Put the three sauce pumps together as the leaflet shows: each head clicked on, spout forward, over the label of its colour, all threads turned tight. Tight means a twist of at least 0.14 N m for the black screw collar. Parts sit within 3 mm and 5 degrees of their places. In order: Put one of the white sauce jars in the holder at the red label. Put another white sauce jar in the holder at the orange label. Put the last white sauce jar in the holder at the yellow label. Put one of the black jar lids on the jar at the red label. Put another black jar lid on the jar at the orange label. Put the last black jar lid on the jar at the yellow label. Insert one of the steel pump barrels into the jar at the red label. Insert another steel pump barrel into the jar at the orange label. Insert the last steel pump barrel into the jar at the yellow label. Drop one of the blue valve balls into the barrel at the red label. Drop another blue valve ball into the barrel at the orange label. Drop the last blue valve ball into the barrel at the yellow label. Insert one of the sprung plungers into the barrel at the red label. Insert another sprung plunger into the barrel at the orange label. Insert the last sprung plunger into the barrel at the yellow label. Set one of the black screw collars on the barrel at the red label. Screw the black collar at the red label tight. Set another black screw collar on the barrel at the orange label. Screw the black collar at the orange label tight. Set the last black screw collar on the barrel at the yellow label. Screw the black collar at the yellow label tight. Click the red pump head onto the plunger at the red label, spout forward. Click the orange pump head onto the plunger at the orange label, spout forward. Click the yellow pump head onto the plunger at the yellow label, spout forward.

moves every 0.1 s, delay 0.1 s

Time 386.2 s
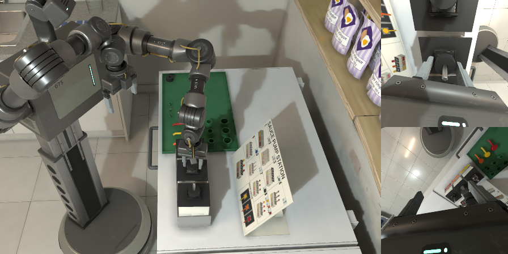C548 R440728482500600500558500581110e407647429 L501813475500600499401500510054e510712527

L500500501500445500500
L500500500500445500500
L500500500500445500500
L500500500500445500500
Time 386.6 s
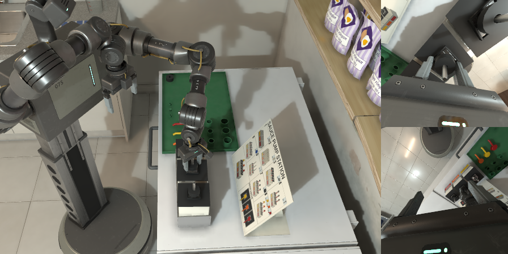C548 R440728482500600500558500581110e407647429 L501813475500600499423500437054e511717529

L500500500500445500500e500507500
L500500500500444500500e500499497
L499500500500445500500
L499500501500445500500e500503500
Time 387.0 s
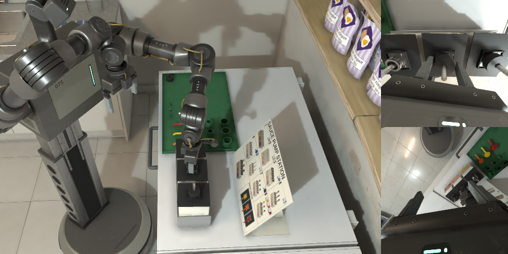C548 R440729482500600500558500581110e407647429 L502814475501600500491500400054e511719529

L500498500500445500500e499496499
Re502499500 L500500500500445500500
L499501500500445500500e500500498
Re498502501 L500501500500444500500e500499500
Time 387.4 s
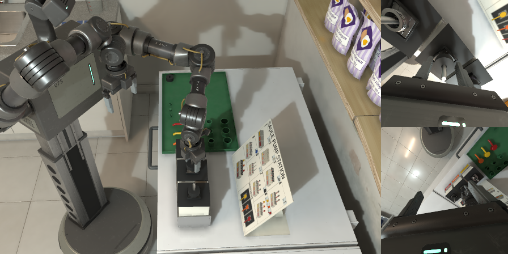C548 R440728482500600500558500581110e407647429 L501813475501600500556500417054e511720529

L500498499500445500500e499498499
Re502498499 L499499500500449500500e500498500
L499502501500467500500
hold
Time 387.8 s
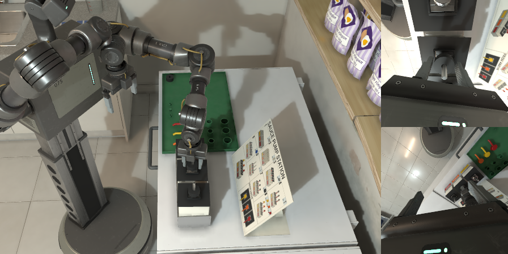C548 R440729482500600500558500581110e407647429 L501814475500600501599500487054e511719529

hold
L500500500500500500486
hold
hold
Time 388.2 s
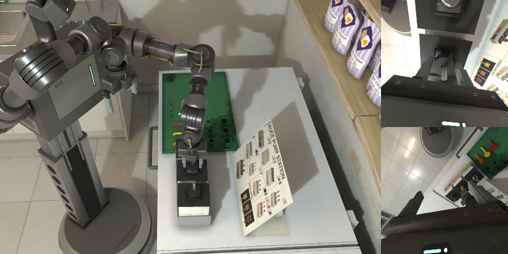C548 R440728482500600500558500581110e407647429 L502813475500600501600500492049e511720529

hold
L500499500500504500500
L500500500500523500495e500494497
L500500500500543500500
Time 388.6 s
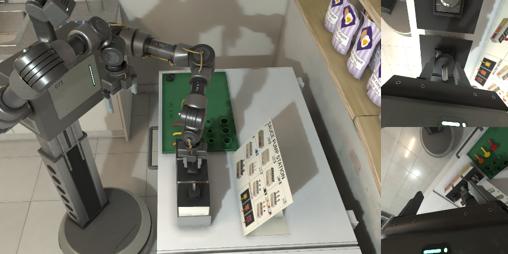C548 R440728482500600500558500581110e407647429 L501813475500600501599500487044e511719529

L500500500500554500500
L500500500500556500500e499486496
L500500500500556500500
L500500500500556500500
